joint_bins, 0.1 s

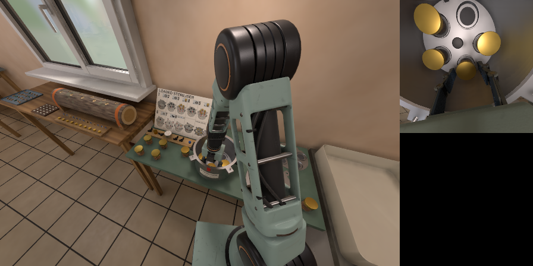R joints -28 30 -11 128 13 24 23, 386 122 71, 0 0 -100, -27 -96 0, 65. Torso joints 367. Base. Camera 1 144 725, 70 7 -71, 11 -99 0

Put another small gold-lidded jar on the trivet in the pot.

126 122 125 129 126 134 130 119 128 128 128 128
